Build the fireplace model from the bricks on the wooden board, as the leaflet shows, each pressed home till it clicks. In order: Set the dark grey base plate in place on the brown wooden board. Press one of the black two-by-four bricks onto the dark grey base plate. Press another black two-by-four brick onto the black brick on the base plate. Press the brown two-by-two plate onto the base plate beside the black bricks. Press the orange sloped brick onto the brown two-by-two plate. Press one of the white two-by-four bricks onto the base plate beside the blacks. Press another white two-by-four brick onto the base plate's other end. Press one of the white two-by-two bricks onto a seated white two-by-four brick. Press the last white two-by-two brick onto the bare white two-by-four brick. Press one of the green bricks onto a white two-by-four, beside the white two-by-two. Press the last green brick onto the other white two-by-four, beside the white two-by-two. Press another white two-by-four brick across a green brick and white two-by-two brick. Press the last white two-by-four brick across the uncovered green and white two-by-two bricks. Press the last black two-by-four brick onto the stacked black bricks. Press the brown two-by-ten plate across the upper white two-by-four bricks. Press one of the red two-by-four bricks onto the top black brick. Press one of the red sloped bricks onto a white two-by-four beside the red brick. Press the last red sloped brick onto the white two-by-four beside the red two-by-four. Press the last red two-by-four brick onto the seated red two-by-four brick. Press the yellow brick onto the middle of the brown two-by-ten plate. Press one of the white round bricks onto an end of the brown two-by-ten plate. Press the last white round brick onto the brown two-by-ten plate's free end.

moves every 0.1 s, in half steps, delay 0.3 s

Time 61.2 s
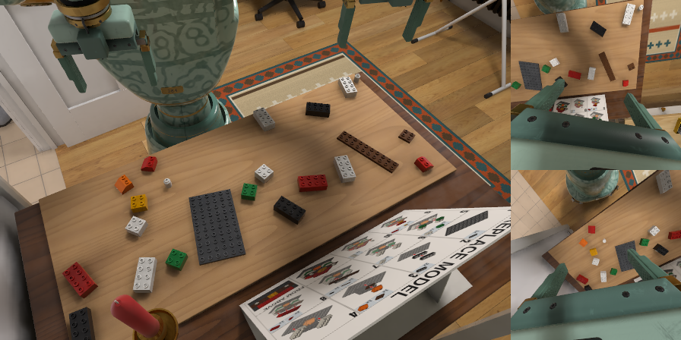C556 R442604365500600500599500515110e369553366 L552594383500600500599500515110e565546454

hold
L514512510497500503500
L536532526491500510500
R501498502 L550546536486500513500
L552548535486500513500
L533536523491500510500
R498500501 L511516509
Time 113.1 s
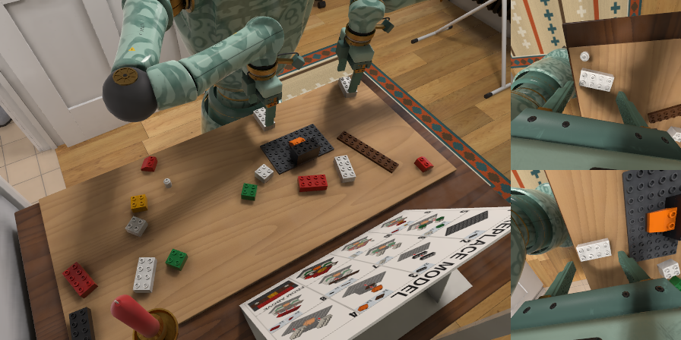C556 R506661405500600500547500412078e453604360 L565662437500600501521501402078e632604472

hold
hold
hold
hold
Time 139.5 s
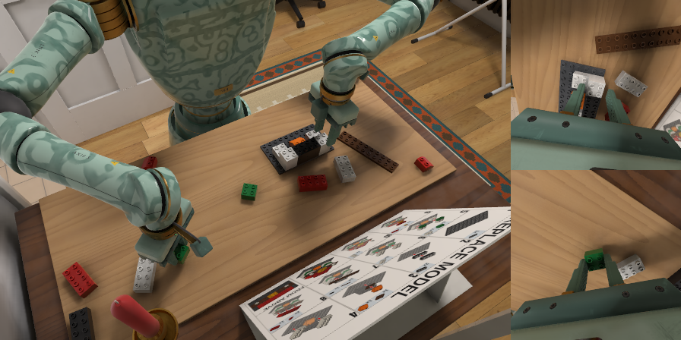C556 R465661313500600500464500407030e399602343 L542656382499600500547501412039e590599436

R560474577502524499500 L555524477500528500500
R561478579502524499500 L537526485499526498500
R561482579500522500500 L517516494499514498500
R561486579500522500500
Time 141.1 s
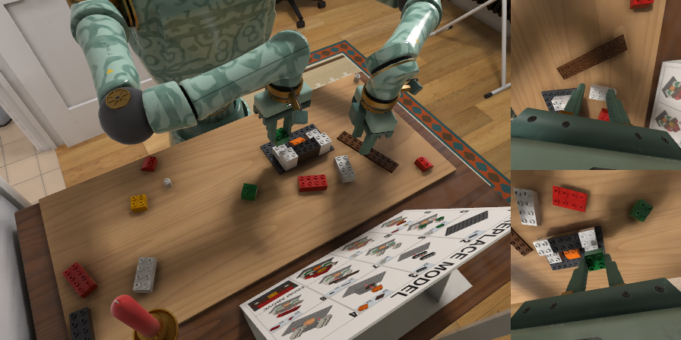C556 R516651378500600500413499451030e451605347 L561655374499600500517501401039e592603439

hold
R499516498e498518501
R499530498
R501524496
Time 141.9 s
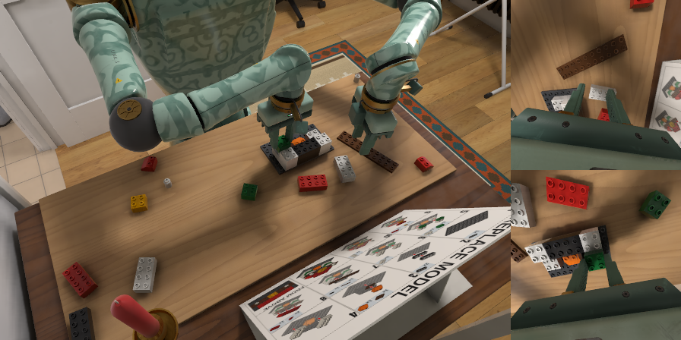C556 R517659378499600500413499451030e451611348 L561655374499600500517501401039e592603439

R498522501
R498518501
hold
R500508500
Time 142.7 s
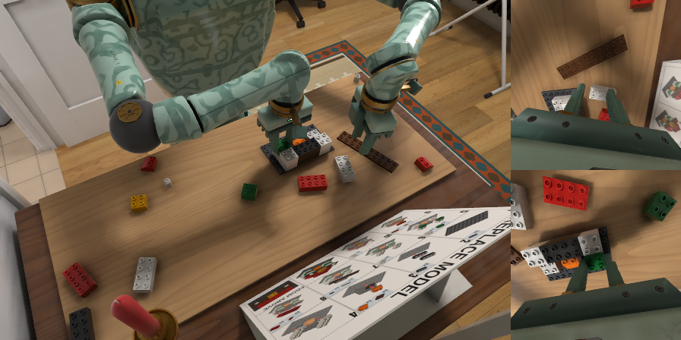C556 R517661377500600500413500451030e451612348 L561655374499600500517500401039e592603439

hold
hold
R499500503
R499500503500500500510
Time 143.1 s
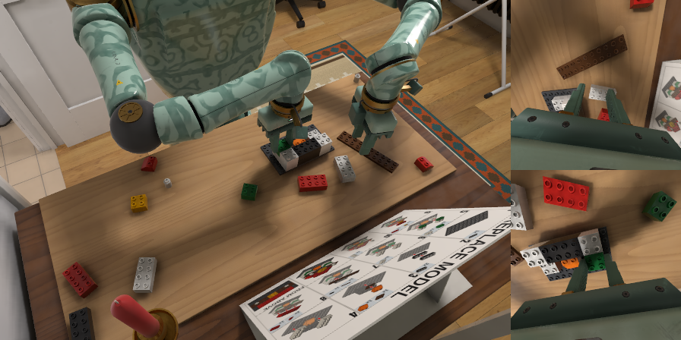C556 R517661377500600500413500451030e451612348 L561655374499600500517501401039e592603439

R498498501500500500509
hold
R498476501
R498448501
R482440483500490500500
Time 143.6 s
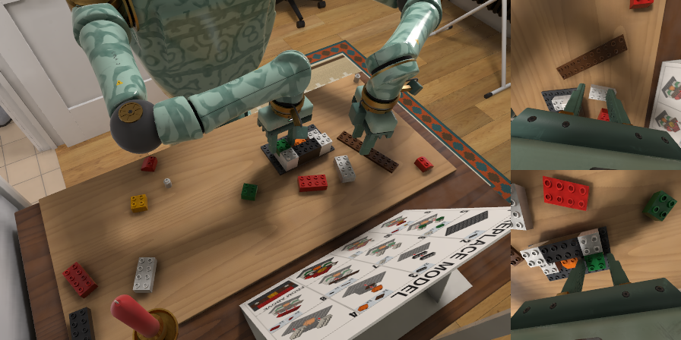C556 R517661377500600500413500451039e451612348 L561655374499600500517500401039e592603439

R460450457500478500539 L498498501500502500507
R443468437500474500500 L478490493500506500500
R434484432500472500500 L452480483500510500500
R431492428500472500500 L428482474500512500500
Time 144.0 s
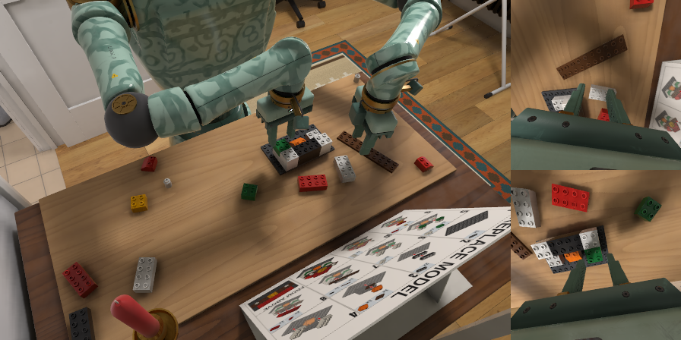C556 R515653376500600500414500449039e449606347 L561655374499600500517500401039e592603439

R430496427500472500500 L413490468500512500500
R432500426500472500500 L406496467500512500500
R433504428501472502500 L406502467500512500500
R433506428498474501500 L406506467498512501500
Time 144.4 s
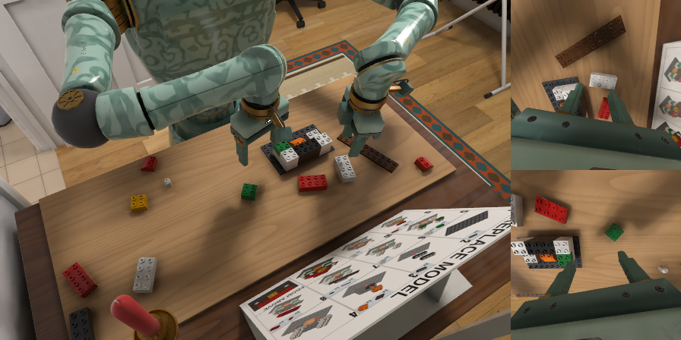C556 R502648361500600500427500432078e432600341 L552652370499600500510501401046e588601432

R433506428498474501500 L406508467498512501500
R433508428500472500500 L406512467500512500500
R433510428500472500500 L408516466500512500500
R434512430500472500500 L408520466498512501500
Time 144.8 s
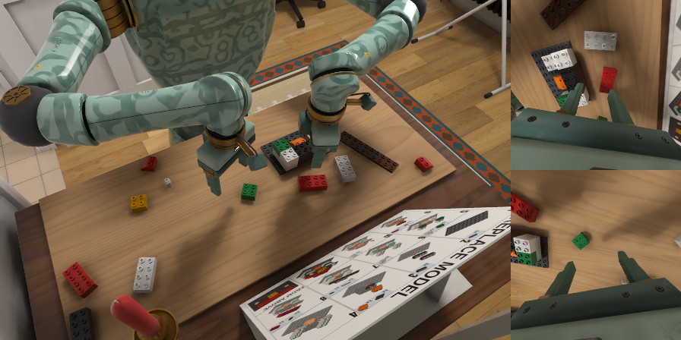C556 R487649344500600500443500418078e414598340 L531652363499600501501501400046e575600419

R434514430500472500500 L411524467498512501500
R434516430498472501500 L426526475498514501500
R435518427498472501500 L447526480498512501500
R436520429500472500500 L471518491498508501500
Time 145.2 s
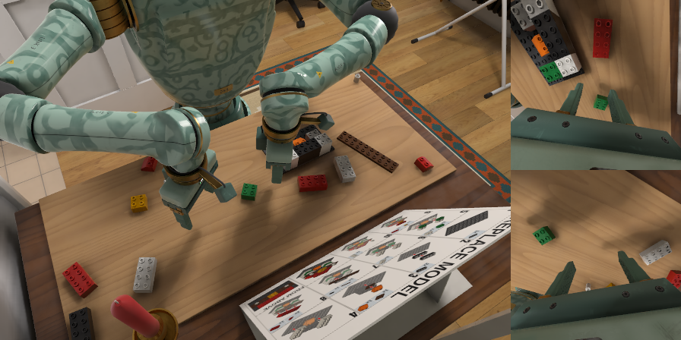C556 R472651328501600500462500408078e401597343 L510656355499600501492501400046e559603408

R437524433500472500500 L490506497
R447526444498472501500
R460524459498472501500
R478516478498482501500
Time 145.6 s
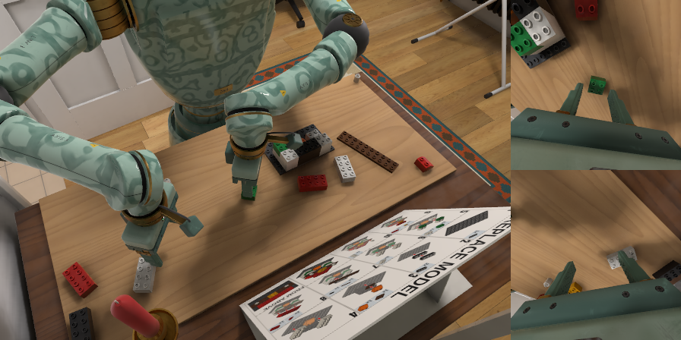C556 R459655314501600500480500402078e393597345 L498661350499600501484501401046e546607403

R494506494
hold
hold
R501498502500500500500
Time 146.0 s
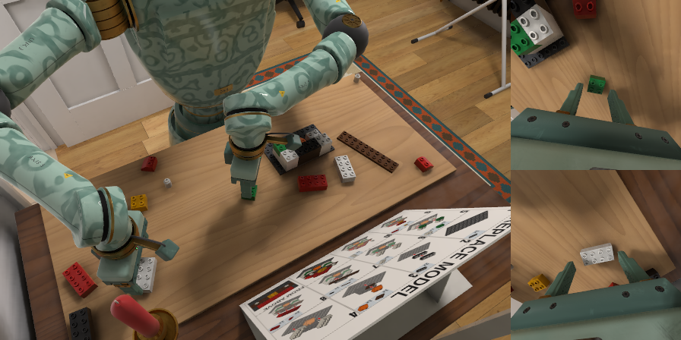C556 R449661302501600500501500400078e391599346 L498661350499600501483500401046e546607403

hold
L501506502
L500524500
R500498500 L500536500501500502500
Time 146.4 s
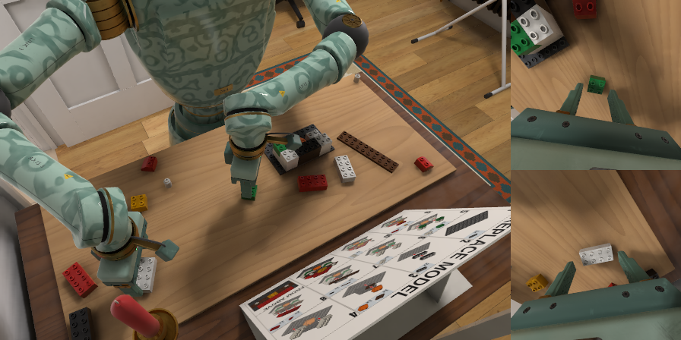C556 R449661302501600500501500400078e391599346 L498661350499600500483500401046e546607403

L498530501
L498518501
hold
L501500502
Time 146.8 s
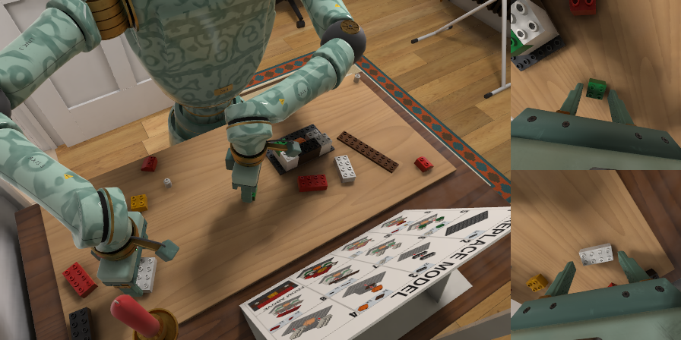C556 R449661302501600500501500400078e391599346 L498667350498600501483501401046e546610404

L501498502500500500460
L501498502500500500460
L498498501500500500462
hold
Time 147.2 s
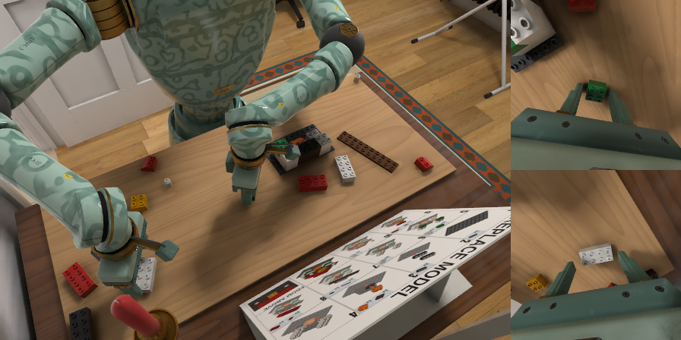C556 R449661302501600500501500400078e391599346 L498668350498600501483500401046e546612404

L501498502
L504482505
L510460509
L520450523500512500500
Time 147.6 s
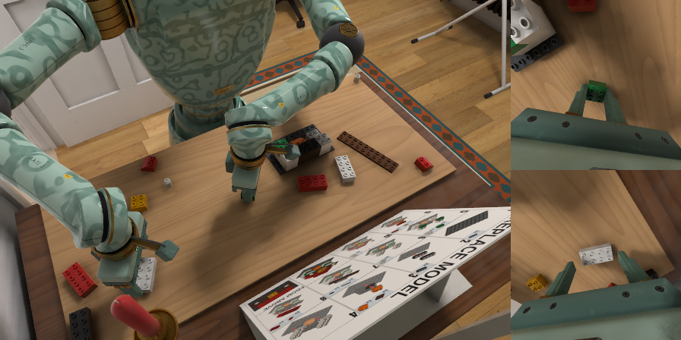C556 R449661302501600500501500400078e391599346 L498668350498600501483501401030e546612404

L534450537500526500500
L545456544502532499500
L549466551502532499500
L550472553502532499500
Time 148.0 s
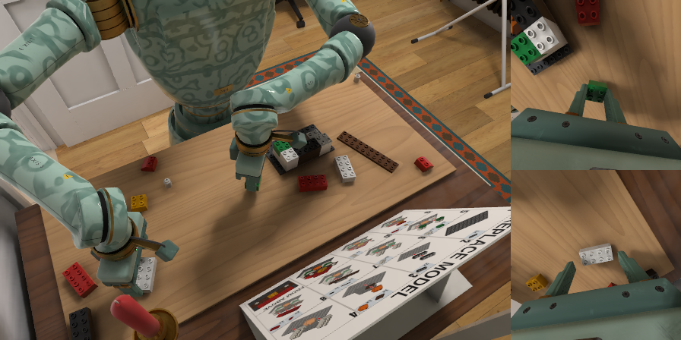C556 R449661302501600500501500400078e391599346 L501660353498600500477500403030e550608405

L552476554502534499500
L553480556502534499500
L553484556502534499500e557504542
L555488555502534499500e553508545
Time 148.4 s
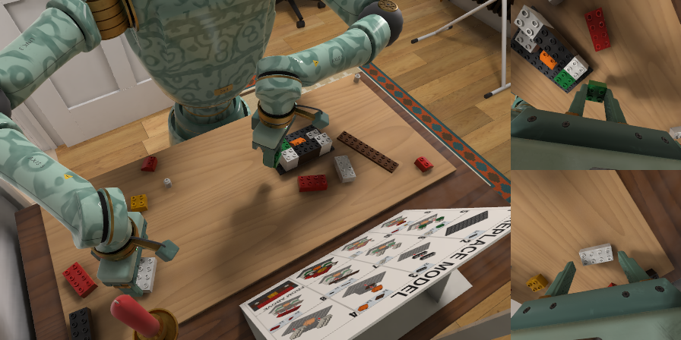C556 R449661302501600500501500400078e391599346 L512653364498600500454499411030e564604411

L555492557504534499500e553508550
L554496558502534499500
L554502558502532499500
L549508551502532499500
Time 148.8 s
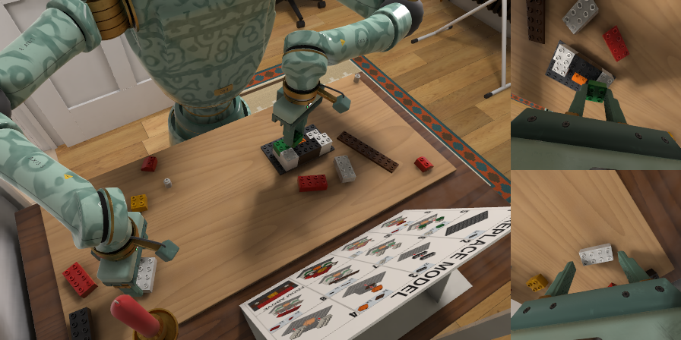C556 R449661302501600500501500400078e391599346 L524650376499600500433500426030e577604421

L543518545502532499500
L527524529502522499500
L510526511502510499500
L501516502
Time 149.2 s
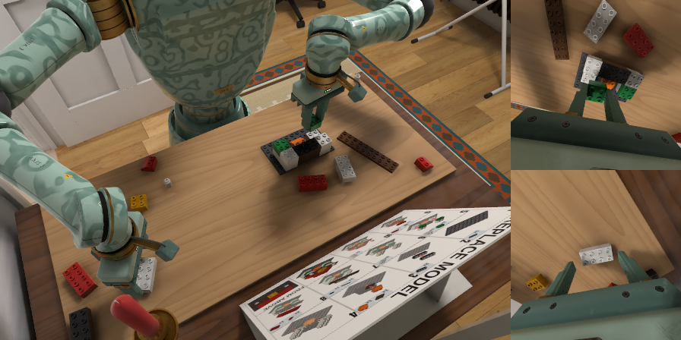C556 R449661302501600500501500400078e391599346 L535651388500600501416500445030e588607433

L498506501
hold
hold
R500510500 L499516498498498501500
